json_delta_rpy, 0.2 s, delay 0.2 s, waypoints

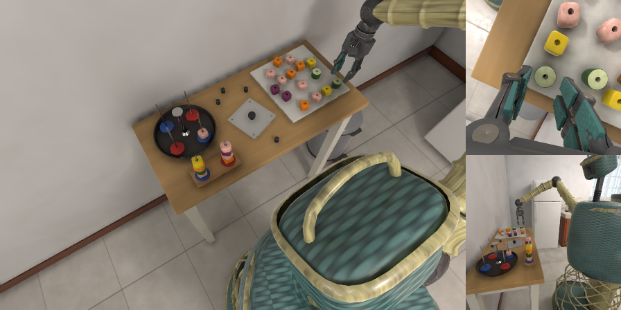R 708 -345 73, -11 19 -98, 86 50 0, 44. Base. Camera 50 148 905, 44 -3 -90, -19 -98 -6

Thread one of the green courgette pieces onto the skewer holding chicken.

{"arm": {"position": {"x": -0.4, "y": 0.0, "z": -4.5}, "rotation": {"roll": 0.0, "pitch": 0.1, "yaw": -0.2}, "grip": 0.38}, "base": {"forward": 0.0, "left": 0.0, "turn_left": -0.1}}
